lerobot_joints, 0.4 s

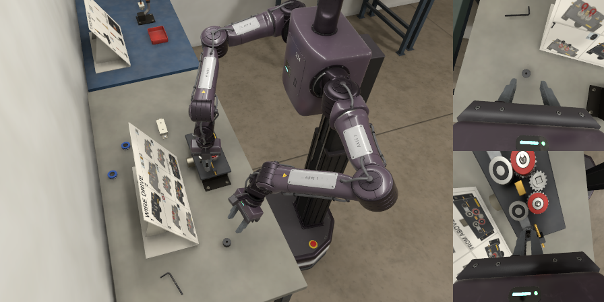R joints 83 -2 -105 71 -74 -3 84, 458 69 104, 0 0 -100, -99 17 0, 9. L joints 84 87 -114 126 -44 -36 -50, 407 355 121, 42 11 -90, 25 -97 0, 50. Torso joints 891. Base. Camera 551 923 1224, -12 -62 -77, -98 20 0
{"right_j1.pos": 82.6, "right_j2.pos": -2.5, "right_j3.pos": -104.6, "right_j4.pos": 71.1, "right_j5.pos": -74.1, "right_j6.pos": -2.8, "right_j7.pos": 83.7, "right_grip.pos": 8, "left_j1.pos": 83.7, "left_j2.pos": 86.7, "left_j3.pos": -114.2, "left_j4.pos": 125.5, "left_j5.pos": -43.8, "left_j6.pos": -36.1, "left_j7.pos": -50.1, "left_grip.pos": 45, "t1.pos": 891.1, "forward.pos": 0.0, "left.pos": 0.0, "turn_left.pos": 0.0}

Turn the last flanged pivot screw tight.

{"right_j1.pos": 81.2, "right_j2.pos": -2.2, "right_j3.pos": -102.7, "right_j4.pos": 70.4, "right_j5.pos": -75.5, "right_j6.pos": -4.8, "right_j7.pos": 136.8, "right_grip.pos": 0, "left_j1.pos": 83.7, "left_j2.pos": 86.7, "left_j3.pos": -114.2, "left_j4.pos": 125.5, "left_j5.pos": -43.8, "left_j6.pos": -36.1, "left_j7.pos": -50.0, "left_grip.pos": 45, "t1.pos": 891.3, "forward.pos": 0.0, "left.pos": 0.0, "turn_left.pos": 0.0}
